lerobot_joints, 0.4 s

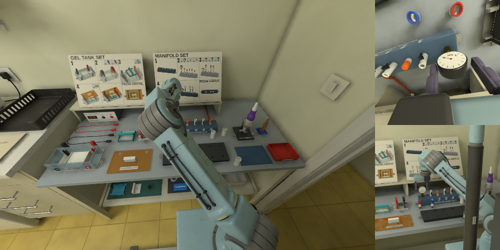R joints -49 53 -55 77 20 85 151, 626 214 114, 1 1 -100, 8 100 1, 60. Torso joints 445. Base. Head -4 44. Camera 22 179 636, 72 -5 -70, -7 -100 0
{"j1.pos": -48.6, "j2.pos": 53.5, "j3.pos": -55.3, "j4.pos": 76.7, "j5.pos": 19.9, "j6.pos": 85.3, "j7.pos": 151.0, "grip.pos": 83, "t1.pos": 444.6, "forward.pos": 0.0, "left.pos": 0.0, "turn_left.pos": 0.0, "pan.pos": -4.2, "tilt.pos": 44.2}

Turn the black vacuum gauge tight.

{"j1.pos": -47.7, "j2.pos": 53.4, "j3.pos": -54.8, "j4.pos": 76.5, "j5.pos": 19.4, "j6.pos": 85.1, "j7.pos": 145.2, "grip.pos": 90, "t1.pos": 444.5, "forward.pos": 0.0, "left.pos": 0.1, "turn_left.pos": 0.0, "pan.pos": -4.2, "tilt.pos": 44.2}
